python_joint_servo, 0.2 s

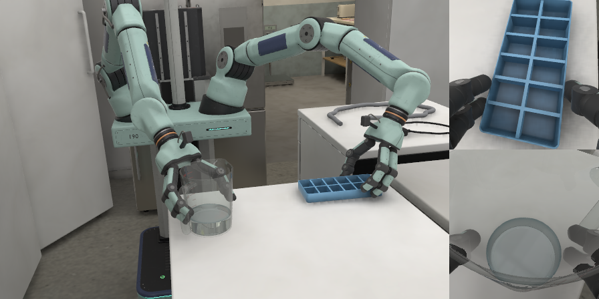R joints -27 58 -24 90 117 21 -51, 819 23 59, 66 41 -63, 53 -85 0, 104, tips 0 -65 177, 15 62 178, -15 61 178. L joints 24 57 -12 49 2 89 -55, 727 434 30, 16 -55 -82, -98 -20 -6, 88, tips 0 58 177, 15 -49 178, -15 -56 178. Torso joints 490. Camera 1741 -42 516, -93 11 -34, 14 99 -5
right.servo_j([-0.478, 1.011, -0.422, 1.564, 2.048, 0.365, -0.886])
right.gripper.move(0.104)
right.move_thumb(0.000, -0.065, 0.177)
right.move_index(0.015, 0.062, 0.178)
right.move_middle(-0.015, 0.061, 0.178)
left.servo_j([0.419, 1.001, -0.205, 0.860, 0.027, 1.548, -0.964])
left.gripper.move(0.088)
left.move_thumb(0.000, 0.058, 0.177)
left.move_index(0.015, -0.049, 0.178)
left.move_middle(-0.015, -0.056, 0.178)
torso.move(0.490)

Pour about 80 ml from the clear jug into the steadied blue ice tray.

right.servo_j([-0.476, 1.010, -0.420, 1.563, 2.045, 0.365, -0.883])
right.gripper.move(0.089)
right.move_thumb(0.000, -0.053, 0.177)
right.move_index(0.015, 0.050, 0.178)
right.move_middle(-0.015, 0.050, 0.179)
left.servo_j([0.419, 1.001, -0.205, 0.860, 0.028, 1.547, -0.964])
left.gripper.move(0.072)
left.move_thumb(0.000, 0.051, 0.177)
left.move_index(0.015, -0.045, 0.178)
left.move_middle(-0.015, -0.045, 0.178)
